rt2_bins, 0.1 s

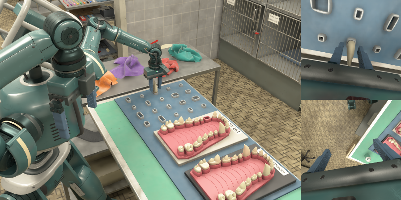R 299 -186 477, 0 0 -100, 0 100 0, 110. L 188 640 44, 0 0 -100, -69 -73 0, 36. Base. Camera 654 -656 910, -29 77 -57, 94 35 -1

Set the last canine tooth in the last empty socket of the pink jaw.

0 128 128 128 128 128 128 0 128 127 127 129 127 128 255 128 128 128
